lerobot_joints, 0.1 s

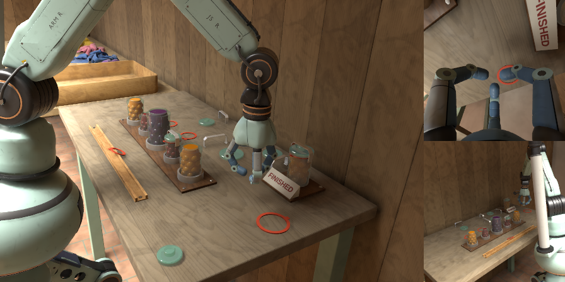R joints 35 25 101 8 46 16, 387 -285 85, 0 0 -100, 55 -83 0, 21, tips 0 -19 132, 16 9 132, -16 10 132. Torso joints 216. Base. Camera -39 -840 491, 45 79 -42, 87 -49 2
{"j1.pos": 35.3, "j2.pos": 25.1, "j3.pos": 101.1, "j4.pos": 8.4, "j5.pos": 46.0, "j6.pos": 15.8, "grip.pos": 15, "thumb_x.pos": 0.0, "thumb_y.pos": -19.1, "thumb_z.pos": 132.3, "index_x.pos": 16.2, "index_y.pos": 9.3, "index_z.pos": 132.2, "middle_x.pos": -15.9, "middle_y.pos": 9.6, "middle_z.pos": 132.1, "t1.pos": 216.0, "forward.pos": 0.0, "left.pos": 0.0, "turn_left.pos": 0.0}

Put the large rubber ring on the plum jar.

{"j1.pos": 38.7, "j2.pos": 31.1, "j3.pos": 93.3, "j4.pos": 8.5, "j5.pos": 47.7, "j6.pos": 21.6, "grip.pos": 15, "thumb_x.pos": 0.0, "thumb_y.pos": -19.2, "thumb_z.pos": 132.4, "index_x.pos": 16.6, "index_y.pos": 9.4, "index_z.pos": 132.2, "middle_x.pos": -16.0, "middle_y.pos": 9.8, "middle_z.pos": 132.1, "t1.pos": 216.0, "forward.pos": 0.0, "left.pos": -0.1, "turn_left.pos": 0.0}
